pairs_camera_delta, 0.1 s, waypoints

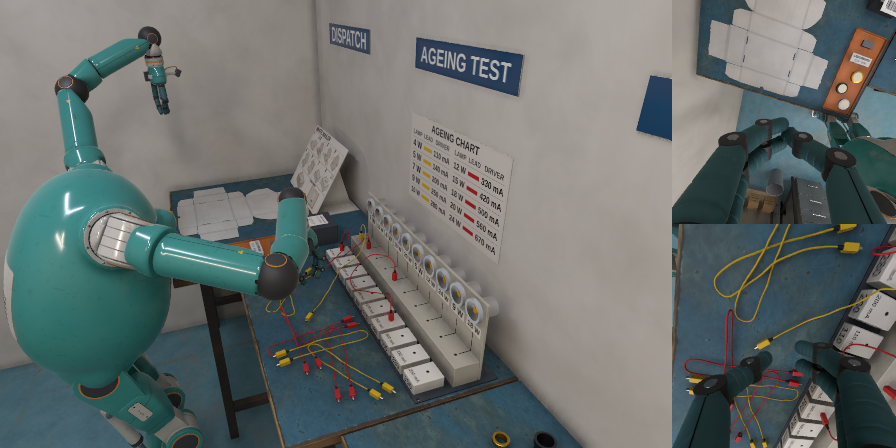R -74 144 1290, 15 86 48, 73 -43 53, 24, tips 0 -21 146, 12 20 147, -12 20 147. L -604 -402 1635, 4 89 45, 54 36 -76, 0, tips 0 6 145, 12 -3 146, -12 -3 146. Base. Camera 824, -3 -89 -45

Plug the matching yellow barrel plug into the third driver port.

R: position x=-1 y=+19 z=-9 rotation rx=+1.1 ry=+23.1 rz=+16.1 grip=+1 thumb thumb_x=+0 thumb_y=+0 thumb_z=+0 index index_x=+0 index_y=+0 index_z=+0 middle middle_x=+0 middle_y=+1 middle_z=+0 | L: position x=+0 y=+0 z=+0 rotation rx=-0.1 ry=+0.1 rz=+0.0 grip=+1 thumb thumb_x=+0 thumb_y=-1 thumb_z=-1 index index_x=+0 index_y=+2 index_z=-1 middle middle_x=+0 middle_y=+2 middle_z=-1 | base forward=+0 left=+0 turn_left=+0.0
